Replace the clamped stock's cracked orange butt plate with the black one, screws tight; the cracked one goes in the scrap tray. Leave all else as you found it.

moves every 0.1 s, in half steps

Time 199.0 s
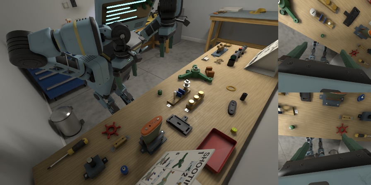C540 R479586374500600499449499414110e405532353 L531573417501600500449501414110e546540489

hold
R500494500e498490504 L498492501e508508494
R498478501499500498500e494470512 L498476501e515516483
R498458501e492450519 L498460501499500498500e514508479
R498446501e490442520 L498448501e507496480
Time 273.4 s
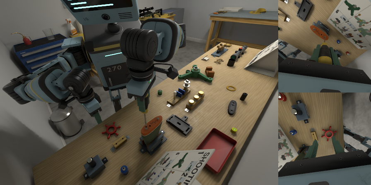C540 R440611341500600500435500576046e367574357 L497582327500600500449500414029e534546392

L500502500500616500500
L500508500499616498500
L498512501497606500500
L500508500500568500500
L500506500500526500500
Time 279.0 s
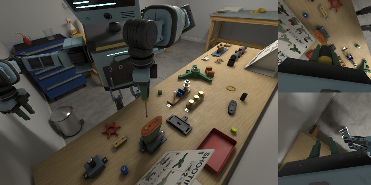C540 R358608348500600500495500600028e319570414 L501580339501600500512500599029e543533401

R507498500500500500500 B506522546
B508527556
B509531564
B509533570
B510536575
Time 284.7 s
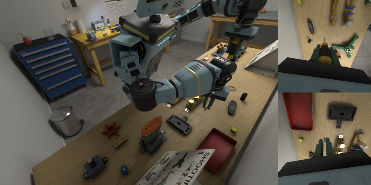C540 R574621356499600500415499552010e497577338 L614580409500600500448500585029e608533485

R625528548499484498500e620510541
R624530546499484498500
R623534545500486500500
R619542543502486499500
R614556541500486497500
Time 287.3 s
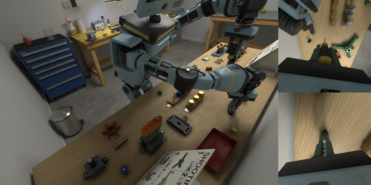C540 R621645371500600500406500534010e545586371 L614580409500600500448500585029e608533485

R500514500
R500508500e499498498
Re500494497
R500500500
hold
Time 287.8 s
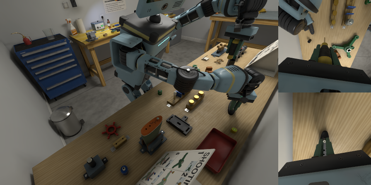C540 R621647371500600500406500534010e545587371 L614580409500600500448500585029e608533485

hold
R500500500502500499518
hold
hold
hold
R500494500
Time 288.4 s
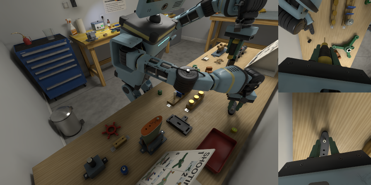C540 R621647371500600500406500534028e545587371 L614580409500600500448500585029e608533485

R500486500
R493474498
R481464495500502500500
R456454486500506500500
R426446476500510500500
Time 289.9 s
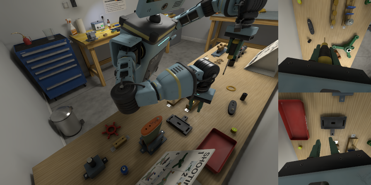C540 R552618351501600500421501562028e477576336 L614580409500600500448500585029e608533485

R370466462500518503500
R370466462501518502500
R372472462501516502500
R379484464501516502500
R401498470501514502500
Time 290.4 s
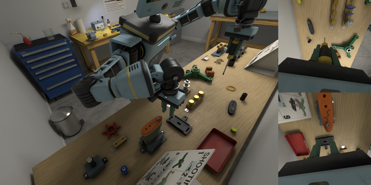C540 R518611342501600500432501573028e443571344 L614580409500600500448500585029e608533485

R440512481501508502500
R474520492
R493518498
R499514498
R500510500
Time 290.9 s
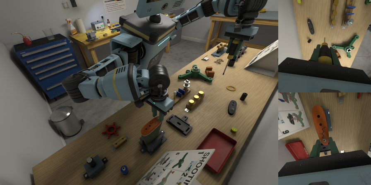C540 R510615339500600500435500576028e434570349 L614580409500600500448500585029e608533485

R500506500500502500479
hold
R500500500
hold
hold
hold
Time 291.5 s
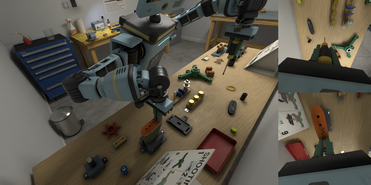C540 R509616339500600500435500576010e434570349 L614580409500600500448500585029e608533485

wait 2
R500492500
R500482500
R500470500
R503462500
R514468505500498500500
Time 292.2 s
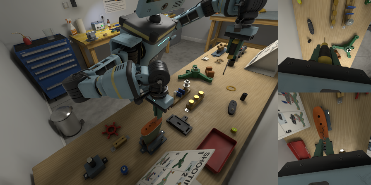C540 R510610339500600500435500576010e435570348 L614580409500600500448500585029e608533485

R533480513500496500500
R567498524500492500500
R598512538500488500500e597510456
R615522545500484500500
R621522546499484498500
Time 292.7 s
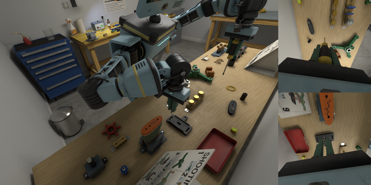C540 R529610347500600500429500570010e455572339 L614580409500600500448500585029e608533485

R621526549499486498500
R622526547499486498500
R621526546500484500500
R622526547500484500500e626510509
R622526547500484497500
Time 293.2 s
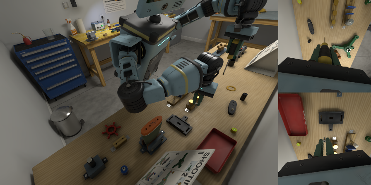C540 R562617359499600500420499560010e491576337 L614580409500600500448500585029e608533485

R621524546499486496500
R619526547499486498500
R622526547499484498500
R624526546499484498500
R621528546500484497500e608500568
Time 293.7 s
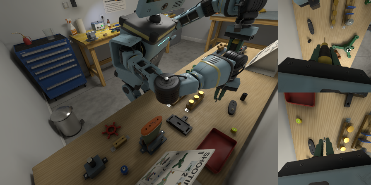C540 R595623371500600500412500548010e523579349 L614580409500600500448500585029e608533485

R617534544500486497500
R614540541499486498500
R599546537499488498500
R584548531498490497500
R574546524499490496500
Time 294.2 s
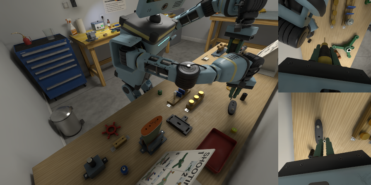C540 R623634382500600500407500537010e547581372 L614580409500600500448500585029e608533485

R557538519500492497500
R539526511
R520512503499498498500
hold
hold
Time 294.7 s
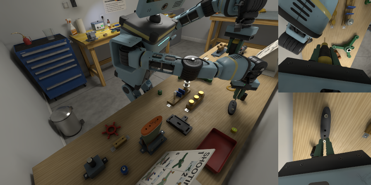C540 R632640385501600500406501533010e555582387 L614580409500600500448500585029e608533485

hold
hold
hold
hold
R498506501
R500510503
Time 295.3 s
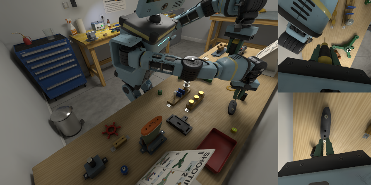C540 R632641385501600500406501533010e554582386 L614580409500600500448500585029e608533485

R500514503
R501512504
R500510503
R498508501
R499510498
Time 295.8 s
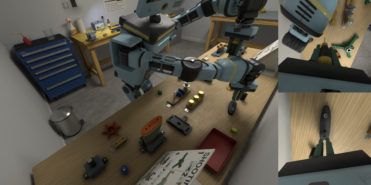C540 R632643386501600500406501533010e554584387 L614580409500600500448500585029e608533485

R500510500
R501512502
R501514502
R500514500
R500510500
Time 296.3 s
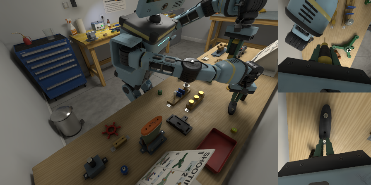C540 R632647386501600500406501533010e555586388 L614580409500600500448500585029e608533485

hold
hold
hold
R500500500500500500518
hold
hold
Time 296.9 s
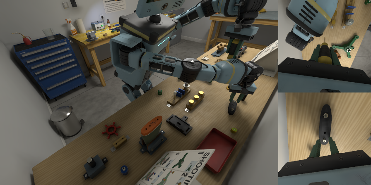C540 R632647386501600500406501533028e555586388 L614580409500600500448500585029e608533485

hold
R500494500
R500486500
R492474496
R481466492500502500500
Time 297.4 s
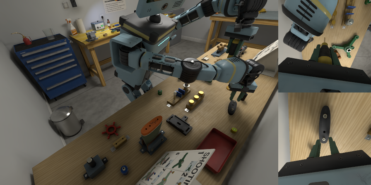C540 R631643386501600500406501534028e554585386 L614580409500600500448500585029e608533485

R464462482500504500526e466484430
R442460474501508502500
R428458469501510502500
R411458463501510502500
R393460456501512502500
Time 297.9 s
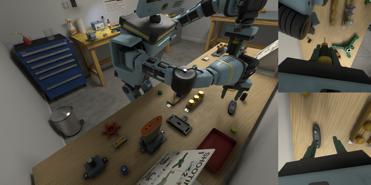C540 R612632378501600500409501541054e540582364 L614580409500600500448500585029e608533485

R381466450501514502500e398490407
R377470448501514502500e391488417
R378470450501514502500e388490430
R378472450501514502500e384492441
R378472450501514502500e382490452
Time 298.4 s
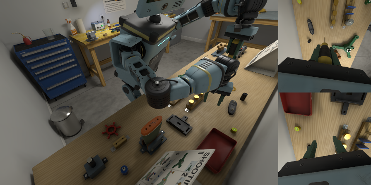C540 R580624365502600500415502552054e511580343 L614580409500600500448500585029e608533485

R377470448501516502500e380486461
R377470448501516502500e374484471
R377470448501514502500
R380470449501514502500
R380472449501514504500
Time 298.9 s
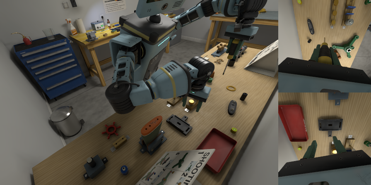C540 R547616352501600500422501563054e477576336 L614580409500600500448500585029e608533485

R377472448501514504500
R377470448501514502500
R377474448501514502500
R380480449501514502500
R389496454501514502500
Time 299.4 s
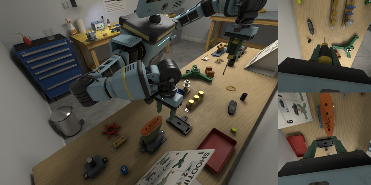C540 R515610338501600500431500573054e443571344 L614580409500600500448500585029e608533485

R403514459500512500500
R431526472498508501500
R467526487
R492526496
R499524498
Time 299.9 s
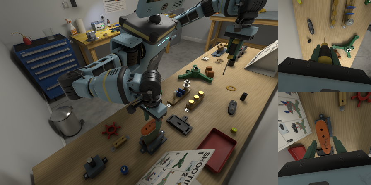C540 R503616334500600500435500576054e429569352 L614580409500600500448500585029e608533485

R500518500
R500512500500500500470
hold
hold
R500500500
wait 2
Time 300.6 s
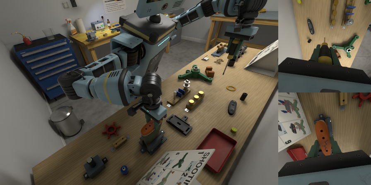C540 R503618333500600500435500576036e429569352 L614580409500600500448500585029e608533485

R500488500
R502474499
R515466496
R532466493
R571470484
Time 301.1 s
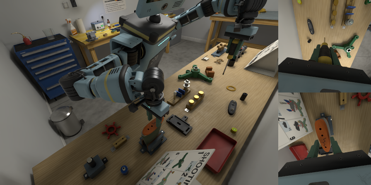C540 R506612333500600500435500576037e432569350 L614580409500600500448500585029e608533485

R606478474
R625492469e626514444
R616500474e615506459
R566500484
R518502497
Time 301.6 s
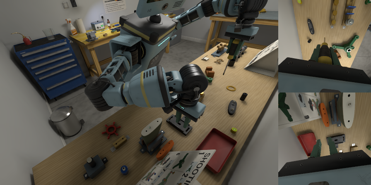C540 R532609326500600501435499576024e459572338 L615580408500600500448500585029e608533485

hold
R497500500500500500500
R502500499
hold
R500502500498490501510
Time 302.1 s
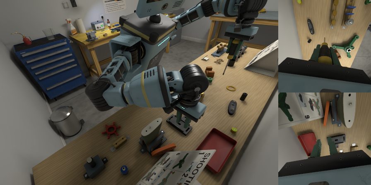C540 R532610326500600500435499576024e459572338 L614580409500600500448500585029e608533485

R497508500498474504500
R496518501499452508500
R496528501498426514500
R497532500501410517500
R496532498503404520500
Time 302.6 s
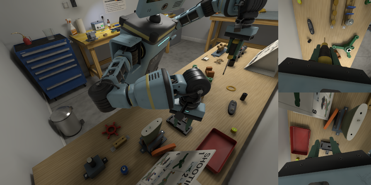C540 R531615326491600497406493533034e462574338 L614580409500600500448500585029e608533485

R494532499506404521500
R494534499507404522500e520504497
R494534499511404524500e520502497
R494532499514404525500
R494532499518406527500
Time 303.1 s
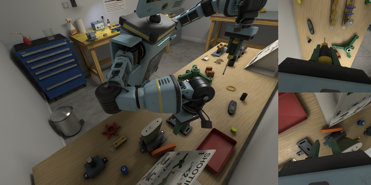C540 R530624326476596490419474447034e467576337 L614580409500600500448500585029e608533485

R497532500521408527500
R497532500523408530500
R496532501526408530500
R494532499529410531500e524504499
R494532499530412532500
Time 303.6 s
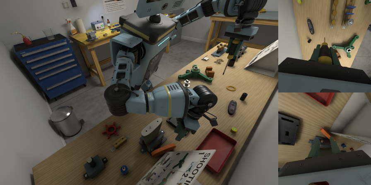C540 R529633326461591484495481402034e474579336 L614580409500600500448500585029e608533485

R497526500528424529500
R497520500521446521500
R497512500514468512500e512492499
R500506500506486505500e504492499
R500500500
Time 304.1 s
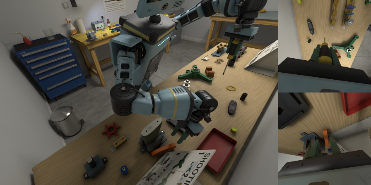C540 R528637325454587480539500408034e478579336 L614580409500600500448500585029e608533485

hold
hold
hold
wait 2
R498506497500502500500
R494516495500504500500
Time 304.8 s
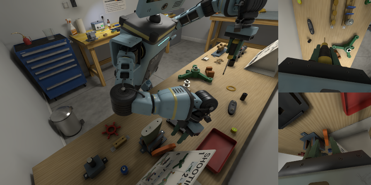C540 R528638325454587481539500408034e478579336 L614580409500600500448500585029e608533485

R488528491500506500500
R485534487500506500500
R486530488500506500500
R490522493
R491522495499502498500
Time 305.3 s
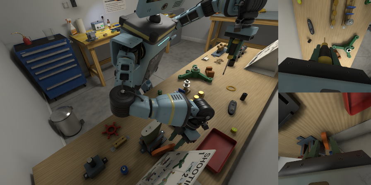C540 R525645323453587483534500406034e476582336 L614580409500600500448500585029e608533485

R486524495
R489520496
R493512498
hold
hold
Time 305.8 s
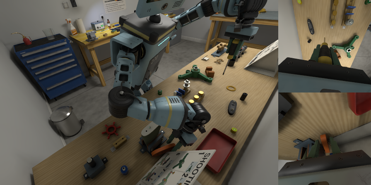C540 R522649322453587483534500406034e474583337 L614580409500600500448500585029e608533485

R500500500500500500473
hold
hold
hold
hold
hold
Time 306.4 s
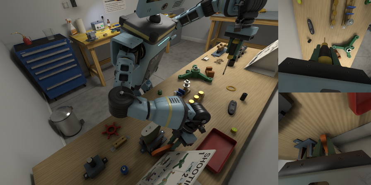C540 R522649322453587483534500406016e474583337 L614580409500600500448500585029e608533485

R507488502
R513476507
R520470510
R526468510
R546456517495498496500e536482498
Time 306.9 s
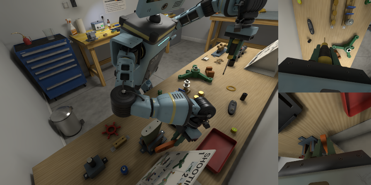C540 R527642324454587482534499406016e477582336 L614580409500600500448500585029e608533485

R571448524490492493500e552468498
R595456518479486486500e567472502
R612472507470482480500e570486506
R622494492463478475500e574498511
R628504480459474473500
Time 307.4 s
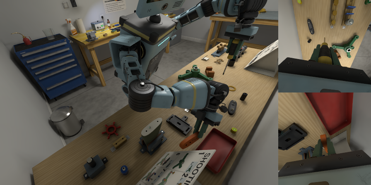C540 R556635326473585455545470416016e494577338 L614580409500600500448500585029e608533485

R627510475455474474500
R620510476455474477500
R594506481464480482500
R563502487475486487500
R531502494
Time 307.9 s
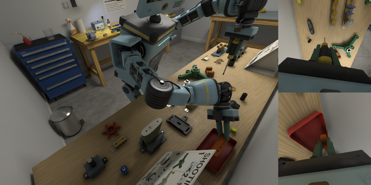C540 R580636320495569427551439439016e511580343 L614580409500600500448500585029e608533485

hold
hold
hold
R499500498
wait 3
R500508500
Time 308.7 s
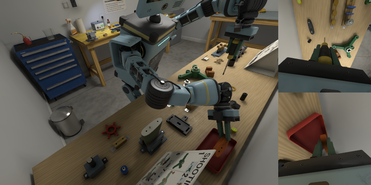C540 R581637320496568427551439439016e511581343 L614580409500600500448500585029e608533485

R500520500e504502502
R500534500
R500540500499498498500
R498536501
R498526501
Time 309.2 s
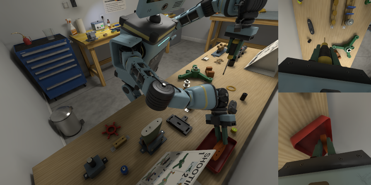C540 R580645320497568427551438440016e512584344 L614580409500600500448500585029e608533485

R500516500
R500514500
R501508502
hold
hold
hold
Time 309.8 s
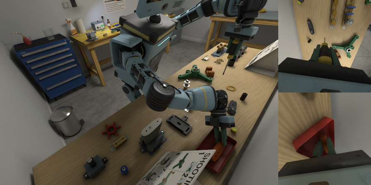C540 R581648320497568427551438440016e512585344 L614580409500600500448500585029e608533485

R500498500500500500510
R498496501
R499490508
R501482517
R501474522
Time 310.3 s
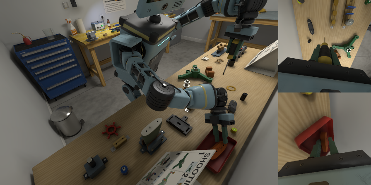C540 R581645323497568427551438440026e512585344 L614580409500600500448500585029e608533485

R501468524
R503462520
R508454517504500502528
R526446533514496505500e520468507
R545444556523492507500e537464515
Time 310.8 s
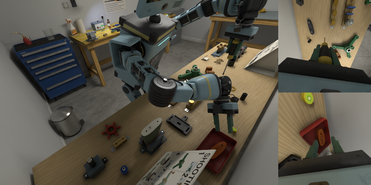C540 R585633330497573431553443437051e514579344 L614580408500600500448500585029e608533485

R567462577535488509500e554476527
R579488593543484513500
R587504600546480510500
R587516600547478509500
R585518601546478507500
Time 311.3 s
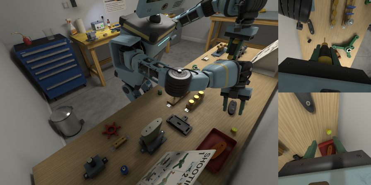C540 R606632355498594465569476431054e532578355 L614580409500600500448500585029e608533485

R584520599545478503500
R580534595542480503500e563518572
R573546585538482501500e559520576
R553544563529486498500
R534534537518490497500
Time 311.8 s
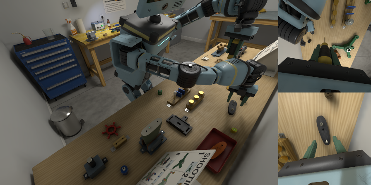C540 R625641377500600498579499439054e548583374 L614580409500600500448500585029e608533485

R517518515
R504508505
R500502500500500500500
hold
hold
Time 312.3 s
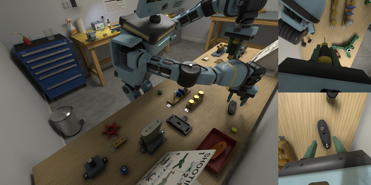C540 R626643378500600500580500440054e549585377 L614580409500600500448500585029e608533485

hold
hold
R502510499
R503520500
R501526502500498500500
R502524499
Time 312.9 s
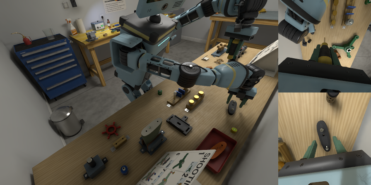C540 R626647378500600500581500441054e550586378 L614580409500600500448500585029e608533485

R500528500
R500528500
R500520500
R500510500
hold
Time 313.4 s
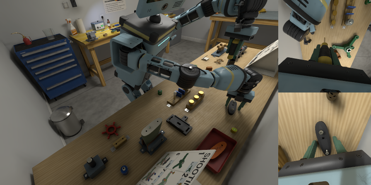C540 R626652378500600500581500441054e550589380 L614580409500600500448500585029e608533485

hold
R500500500500500500470
hold
hold
hold
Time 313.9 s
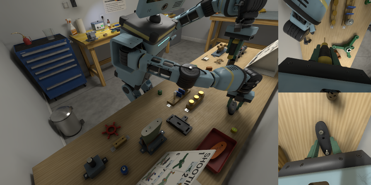C540 R626652378500600500581500441036e550589380 L614580409500600500448500585029e608533485

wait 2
R500488500
R500474500
R492460496500506500500
R480452490500516500500
R457444477500536500500
